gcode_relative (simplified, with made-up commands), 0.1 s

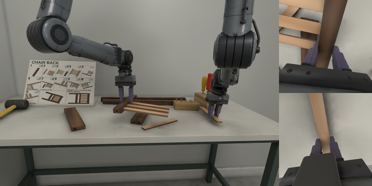R 358 -303 38, 14 4 -99, 31 -95 0, 25. L 250 137 105, 0 -7 -100, 0 100 -7, 39. Base. Camera -519 -120 349, 94 23 -25, 25 -97 4

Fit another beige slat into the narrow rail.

T1 G91 G1 X-1.7 Y8.2 Z18.8 A-0.3 B0.6 C2.5 S0.0
T2 G91 G1 X0.0 Y0.0 Z0.0 A0.0 B0.0 C0.0 S0.0
